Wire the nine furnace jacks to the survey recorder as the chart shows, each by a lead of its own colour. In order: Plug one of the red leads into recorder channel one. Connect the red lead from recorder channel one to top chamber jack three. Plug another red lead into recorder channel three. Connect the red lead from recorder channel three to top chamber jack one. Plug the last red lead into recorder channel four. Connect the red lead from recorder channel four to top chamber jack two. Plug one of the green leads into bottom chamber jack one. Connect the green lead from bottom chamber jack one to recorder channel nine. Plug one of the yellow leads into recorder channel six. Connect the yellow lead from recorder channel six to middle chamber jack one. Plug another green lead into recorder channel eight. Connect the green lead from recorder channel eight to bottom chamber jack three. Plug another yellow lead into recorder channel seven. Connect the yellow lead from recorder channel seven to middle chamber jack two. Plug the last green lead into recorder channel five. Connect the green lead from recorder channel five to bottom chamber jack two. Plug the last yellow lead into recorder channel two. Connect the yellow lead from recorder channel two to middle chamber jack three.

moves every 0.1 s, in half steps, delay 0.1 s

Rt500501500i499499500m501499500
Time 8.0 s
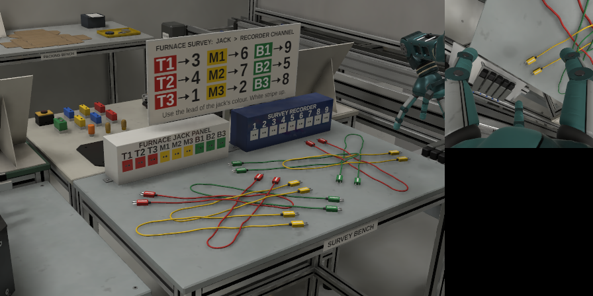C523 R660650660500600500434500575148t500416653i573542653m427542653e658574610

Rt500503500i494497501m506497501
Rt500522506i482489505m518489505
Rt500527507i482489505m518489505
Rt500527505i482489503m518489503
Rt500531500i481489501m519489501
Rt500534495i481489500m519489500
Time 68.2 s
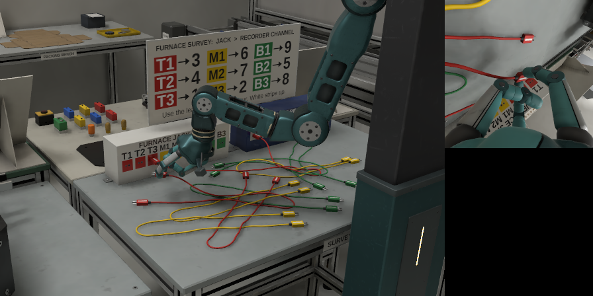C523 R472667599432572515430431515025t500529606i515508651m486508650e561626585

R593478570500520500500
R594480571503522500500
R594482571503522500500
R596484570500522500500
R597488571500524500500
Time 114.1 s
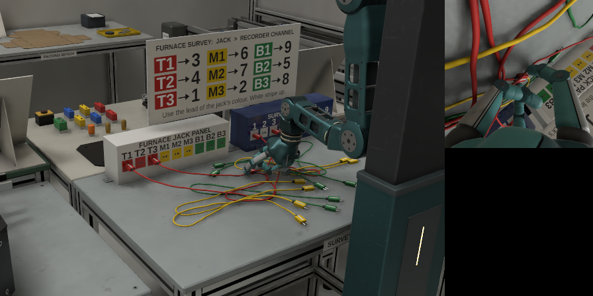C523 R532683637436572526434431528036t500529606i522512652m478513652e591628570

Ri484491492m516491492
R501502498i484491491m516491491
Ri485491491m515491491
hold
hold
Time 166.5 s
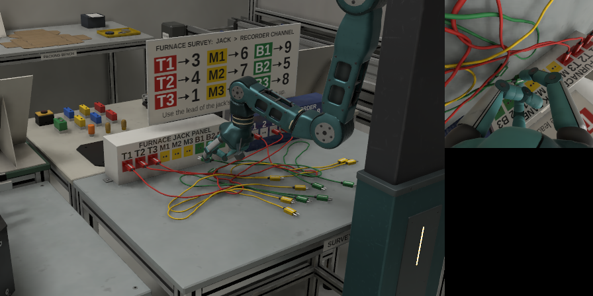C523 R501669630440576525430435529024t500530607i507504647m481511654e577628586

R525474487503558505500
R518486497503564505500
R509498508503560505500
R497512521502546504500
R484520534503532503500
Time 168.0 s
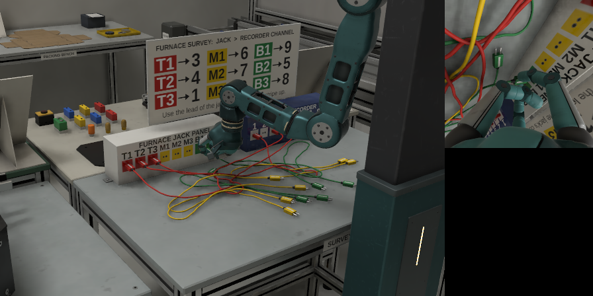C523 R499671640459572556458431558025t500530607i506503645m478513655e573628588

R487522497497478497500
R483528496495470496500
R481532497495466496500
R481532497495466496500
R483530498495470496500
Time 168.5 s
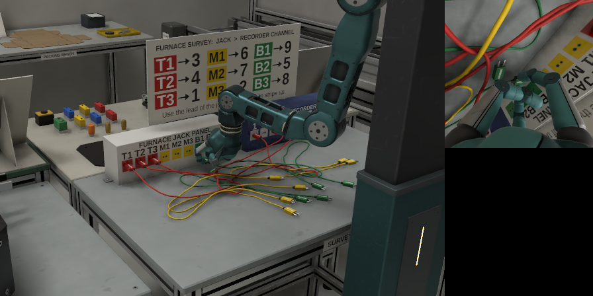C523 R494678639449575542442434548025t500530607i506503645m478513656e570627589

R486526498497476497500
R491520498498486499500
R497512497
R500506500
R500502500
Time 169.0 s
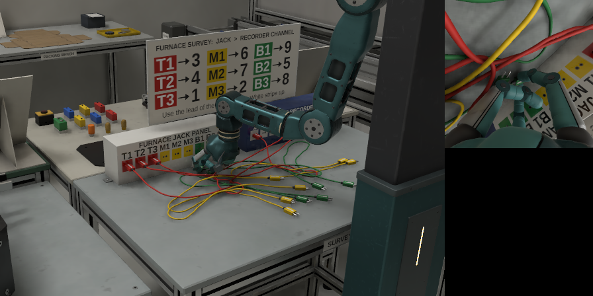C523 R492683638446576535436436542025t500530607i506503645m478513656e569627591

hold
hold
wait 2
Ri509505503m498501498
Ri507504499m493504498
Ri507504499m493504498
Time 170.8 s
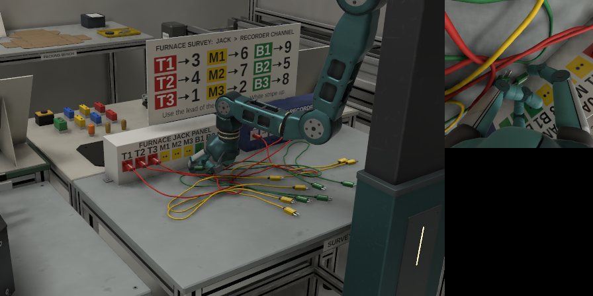C523 R492683638446576535436436542038t500530607i522513652m478513652e569627591

R503500505500482500500
R506500508500470500500
R508500512500462500500
R506500511500464500500
R503500508500474500500
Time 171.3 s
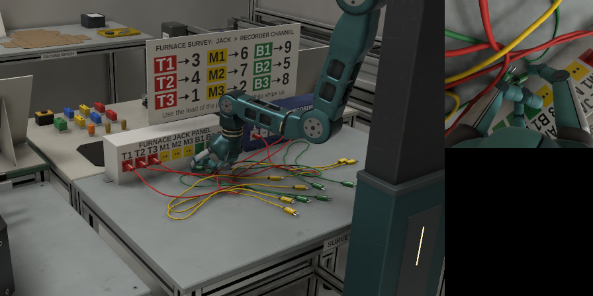C523 R493683639439577522428436527038t500530607i522513652m478513652e569627593

R502500504501486498500
hold
hold
hold
Ri492496501m508496501
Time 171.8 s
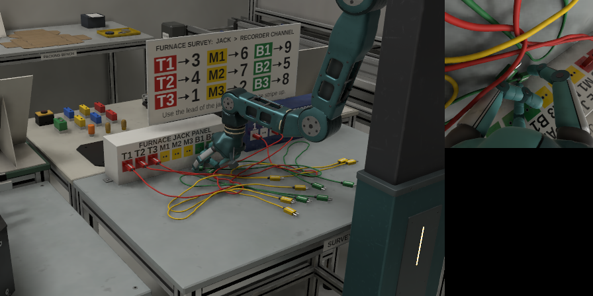C523 R494683640438577517426436520038t500530607i522513652m478513652e568626594

Ri484491492m516491492
Ri484491492m516491492
Ri484491491m516491491
Ri485491491m515491491
hold
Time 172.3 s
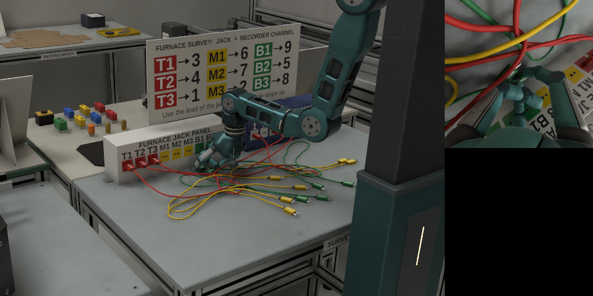C523 R494683640438577517426436520026t500530607i515509650m486508650e569626593

hold
hold
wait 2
R501496498500502503500
R503490500500504503500
R507482501500508503500
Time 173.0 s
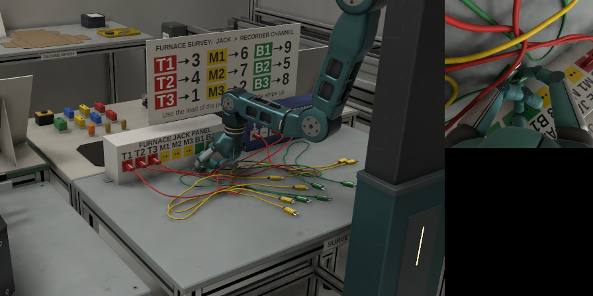C523 R494682640438576517427435520026t500530607i515509650m486508650e569627593

R511476502500514503500
R516472500502524504500
R516472500502534504500
R514472499502542504500
R513474498502548504500
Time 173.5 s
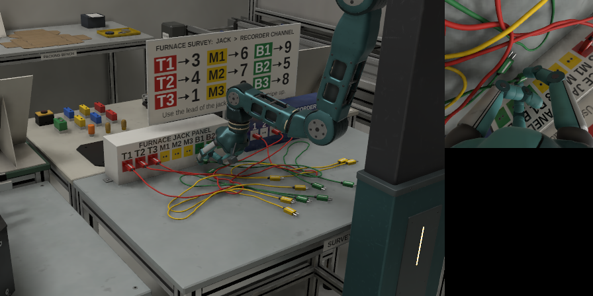C523 R497676641440574530434433534026t500530607i515509650m486508650e573628589

R508478494503554503500
R502482494503556503500
R500488494502548501500
R498492496502534501500
R498496499502518501500
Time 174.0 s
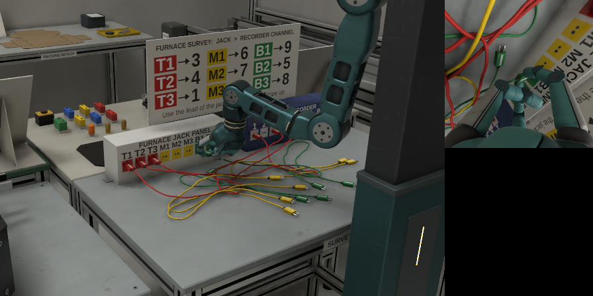C523 R499671640458572555456431557026t500530607i515509650m486508650e573628587

R500498500
R500498500499500502500
hold
R500500500
hold
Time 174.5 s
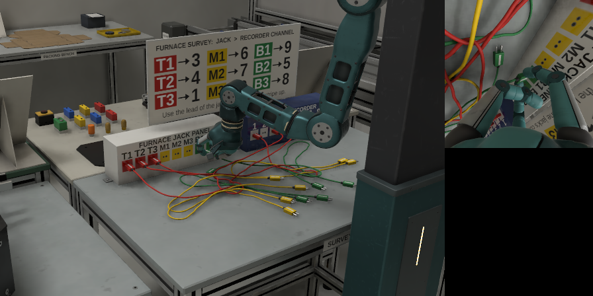C523 R499671640460572557459430559026t500530607i515509650m486508650e573628587

hold
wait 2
R499500504500502500500
R495500509500504500500
R490500515500506500500
R487502518500506500500
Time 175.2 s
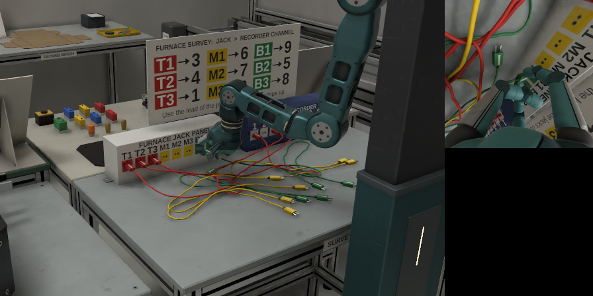C523 R498671641461572558460430560026t500530607i515509650m486508650e571627588

R489502519
R490502518500502500500
R490502515
R491502513
R490502515
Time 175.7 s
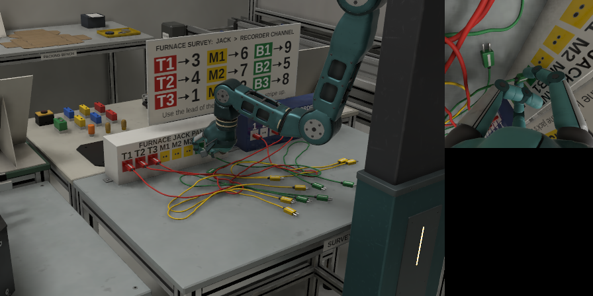C523 R496671645462572558461431561025t500530607i515508650m486508650e568627591

R491502513
R494502510
hold
hold
hold
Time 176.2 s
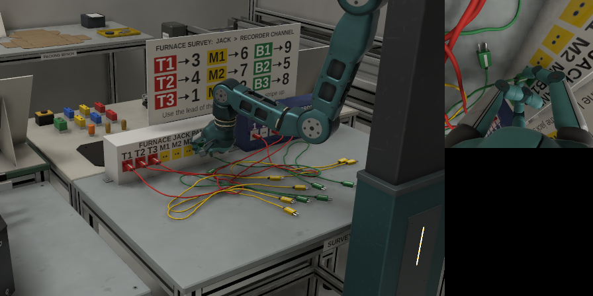C523 R495671646462572558461430561025t500530607i514508650m486508650e567626591

Ri503502499m498501498
Ri507504499m493504499
Ri507504498m493504498
Ri507504498m493504498
R500500500i505503502m494504502
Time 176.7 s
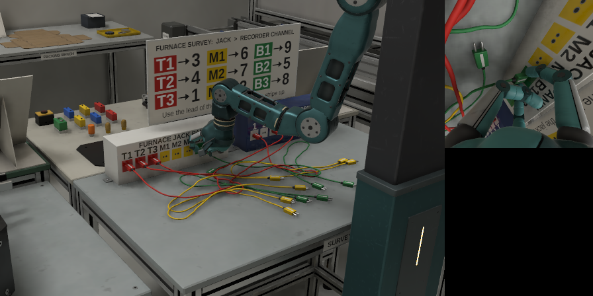C523 R494672647462572559462430561036t500530607i521512647m479512647e566626592

Ri501501504m498501504
Ri498499503m502499503
Ri498499503m502499503
hold
hold
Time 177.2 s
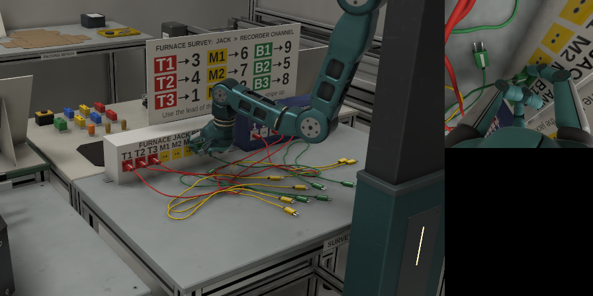C523 R494671647462572559462430561038t500530607i522513652m478513652e566626592

hold
hold
R504500495
R508500488501498498500
R517498478501496498500
R521498470498494499500
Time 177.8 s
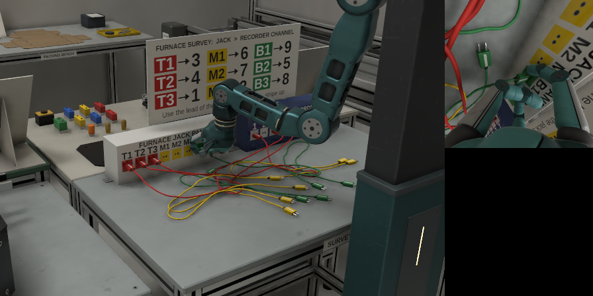C523 R496671645462572558460430560038t500530607i522513653m478513652e569627590

R519498475500494500500
R513498482500496500500
hold
hold
R500502500
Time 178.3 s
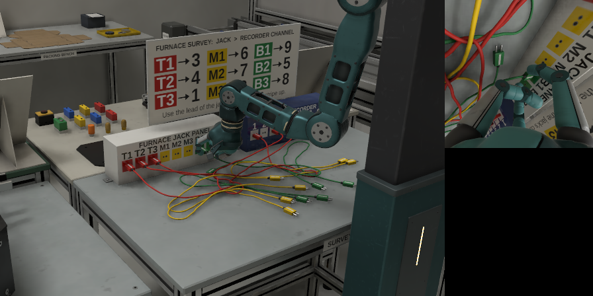C523 R499671640460572557459431559038t500530607i522513653m478513652e572628588

hold
Ri492495500m509495500
Ri491495500
Ri491495500m508495500
hold
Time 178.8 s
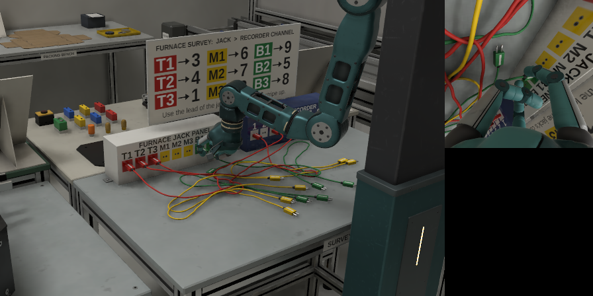C523 R499671640460572557459431559026t500530607i514508653m486508653e572628588

hold
Ri499499499
hold
Ri499499498
Ri500500499
Ri501500500
Rt500499499
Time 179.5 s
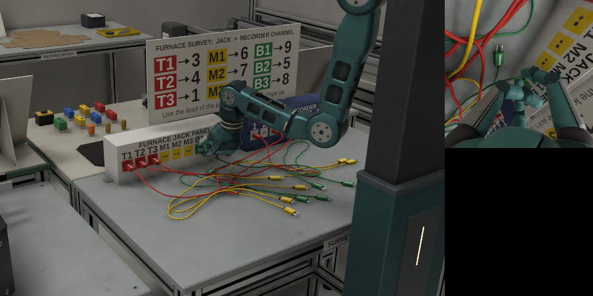C523 R499671640460572557459431559022t500529606i512507652m487507653e572628588

hold
Ri500500501
Rt500500501
R497498503
R495498506
R492498512t500500498
R487498518t500500497i502501500m501499499
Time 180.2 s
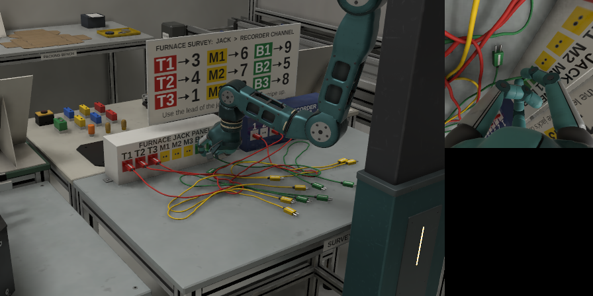C523 R499671641461572557458431559021t500529607i510506652m487508653e572628588

R483498522i505503502m502499499
R479498527502500501500i508505504m503498499
R479498527t500500501i511506505
R482500524i512507505
Rt500500502i512507506m504498499
